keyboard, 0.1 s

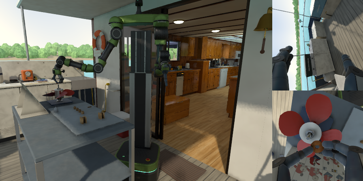R -768 254 1610, 1 100 1, 91 0 -43, 20, tips 0 -19 129, 12 19 131, -12 18 131. L 225 125 1182, -1 37 -93, 1 93 37, 126, tips 0 75 145, 12 -74 147, -12 -74 147. Base. Camera 456, 0 20 98, 100 0 0

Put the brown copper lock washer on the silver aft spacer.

R> a2 f4 w3 x15
